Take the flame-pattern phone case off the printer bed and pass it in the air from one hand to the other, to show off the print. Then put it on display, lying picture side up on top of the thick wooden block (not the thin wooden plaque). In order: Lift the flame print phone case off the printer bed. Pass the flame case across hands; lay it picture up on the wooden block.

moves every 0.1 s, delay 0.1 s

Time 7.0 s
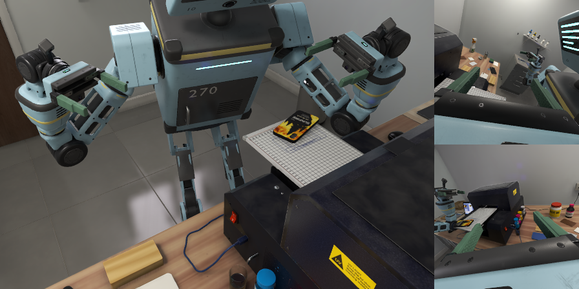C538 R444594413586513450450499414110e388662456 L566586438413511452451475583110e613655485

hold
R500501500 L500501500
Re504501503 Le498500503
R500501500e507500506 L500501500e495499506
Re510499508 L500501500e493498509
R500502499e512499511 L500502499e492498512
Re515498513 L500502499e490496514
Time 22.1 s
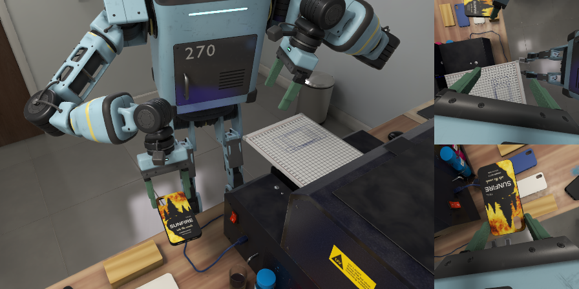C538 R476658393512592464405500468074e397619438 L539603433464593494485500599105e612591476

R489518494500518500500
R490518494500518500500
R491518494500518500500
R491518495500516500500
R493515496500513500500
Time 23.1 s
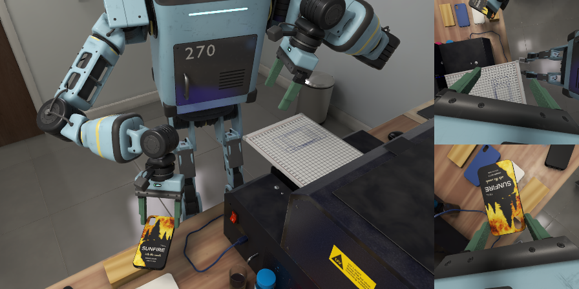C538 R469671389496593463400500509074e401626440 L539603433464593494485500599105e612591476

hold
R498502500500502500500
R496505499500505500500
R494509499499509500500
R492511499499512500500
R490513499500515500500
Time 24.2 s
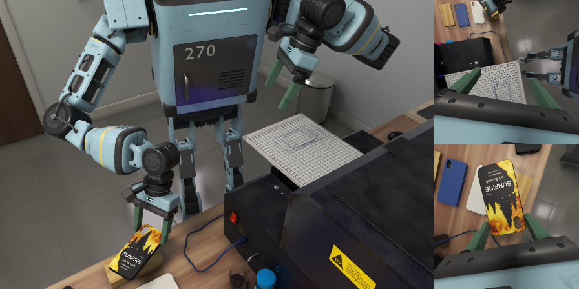C538 R461683388480592467415500552074e403629442 L539603433464593494485500599105e612591476

R494517500500516500500e507502497
R496517500500513500500e507503497
R497516500500508500500e505500498
R498513499e502498498
R499510500
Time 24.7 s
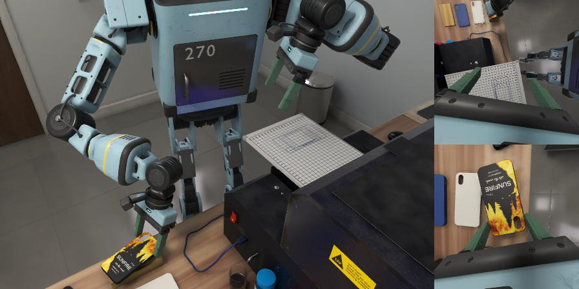C538 R459692388474592472426500568074e406629440 L539603433464593494485501599105e612590476

R500508501
hold
R500501500
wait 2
R500501500500500500527
hold
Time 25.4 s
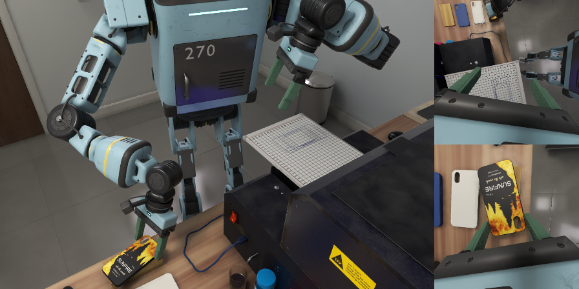C538 R459694388475592472426500567075e406630441 L539603433464593494485500599105e612591476

hold
hold
R501497501
R502492502
R504484504
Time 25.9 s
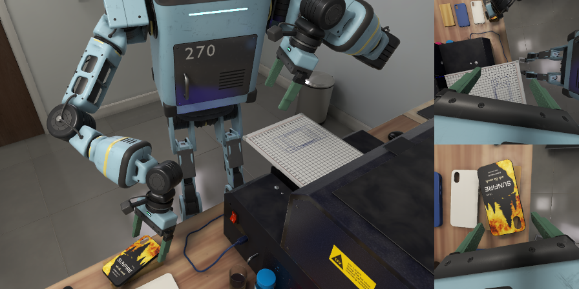C538 R459693388475592472426500567101e406630440 L539603433464593494485500599105e612591476

R507475507e498489491
R509468510e497483487
R509466511e498481486
R508471509e500482487
R505481506e501486491
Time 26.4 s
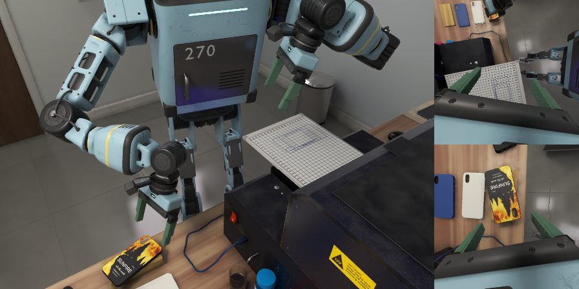C538 R463678393475592471426501567101e404621435 L539603433464593494485500599105e612591476

R503490503e501492494
hold
hold
R500499500
hold
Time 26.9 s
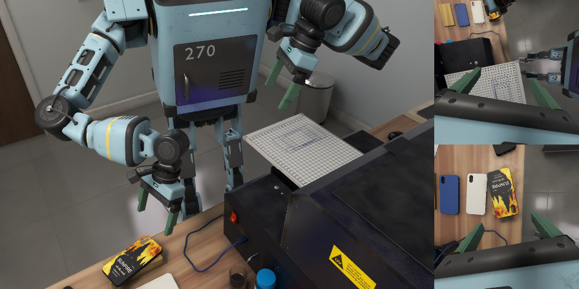C538 R464674394474592472426500568101e404619433 L539603433464593494485500599105e612591476

hold
hold
hold
hold
hold
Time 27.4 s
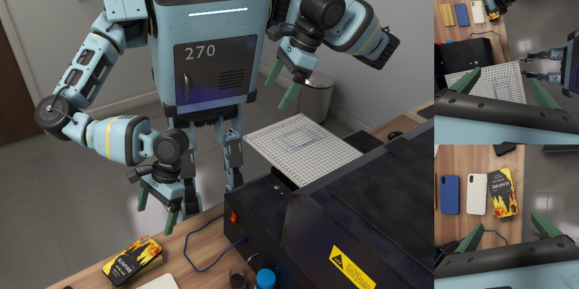C538 R464674394475592472426500568101e404619433 L539603433464593494485500599105e612591476

hold
hold
hold
hold
hold
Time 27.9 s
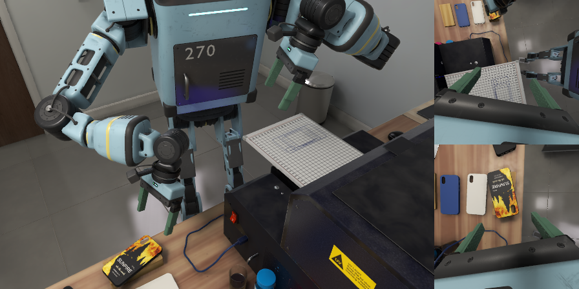C538 R464674394475592472426500568101e404619433 L539603433464593494485500599105e612591476

done
